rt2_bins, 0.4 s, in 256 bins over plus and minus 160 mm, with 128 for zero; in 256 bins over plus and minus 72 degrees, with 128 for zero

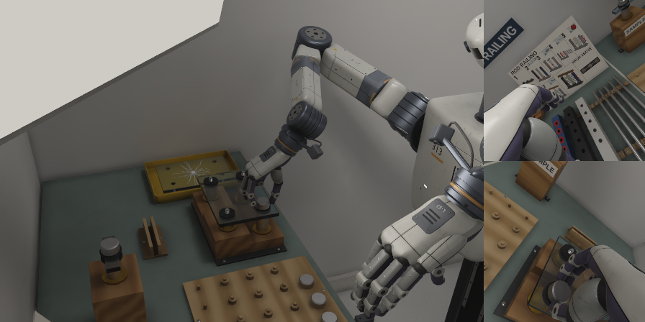R 460 -220 922, 0 0 -100, 100 -3 0, 29, tips 15 24 125, 24 68 126, 6 68 126, -10 40 66, -21 39 60. L 460 306 1135, 0 0 -100, -100 0 0, 96, tips 15 12 123, 21 -106 124, 4 -106 125, -13 -107 122, -28 -104 102. Base. Camera 798 692 1596, -26 -83 -50, -96 30 0

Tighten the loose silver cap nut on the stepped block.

0 128 128 128 128 129 92 225 130 148 121 126 119 125 127 120 124 128 128 125 128 128 125 128 128 128 128 128 128 0 128 128 128 128 128 128 128 128 128 128 128 128 128 128 128 128 128 128
